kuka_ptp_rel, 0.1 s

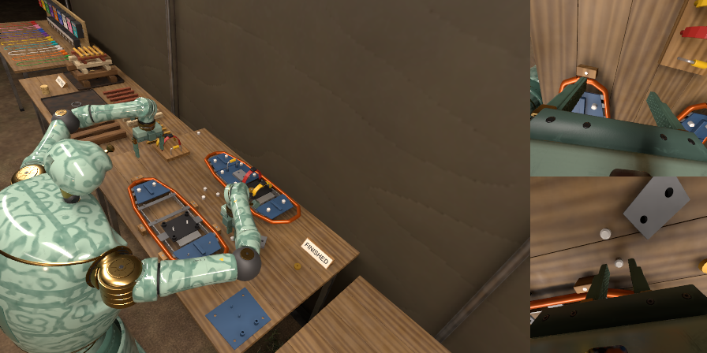R joints 100 38 -87 92 -129 109 27, 566 -191 852, 0 0 -100, -13 -99 0, 33. L joints 116 53 -93 86 137 -120 -23, 572 339 952, 0 0 -100, 99 -13 0, 102. Torso joints 204. Base. Camera -77 -744 1829, 64 45 -62, 65 -75 12

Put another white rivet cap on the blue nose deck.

R: PTP_REL {A1 -0.76, A2 0.06, A3 -0.06, A4 0.07, A5 -0.27, A6 -0.70, A7 0.37}
